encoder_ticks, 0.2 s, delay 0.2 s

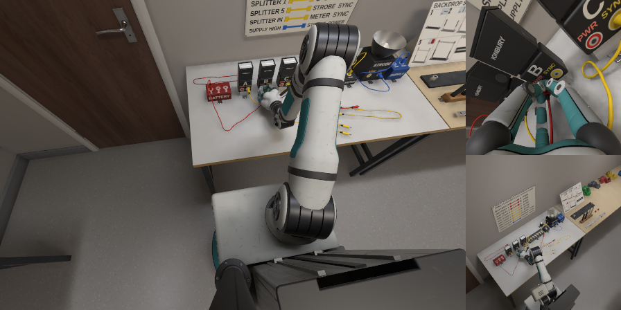R joints 17 52 117 -24 -68 -160, 701 -102 820, 97 9 -22, -23 25 -94, 6, tips 0 -2 146, 7 3 147, 10 12 145, -12 9 145, -8 0 146. Torso joints 613. Base. Camera 4 175 1539, 44 -7 -90, -17 -99 0
2245,2640,3383,1779,1279,224,6,0,-2,146,7,3,147,10,12,145,-12,9,145,-8,0,146,613,0,0,2048

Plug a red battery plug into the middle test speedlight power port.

2242,2643,3376,1781,1280,225,35,0,28,119,-35,11,106,-14,-20,112,14,-20,111,34,9,106,613,0,0,2048
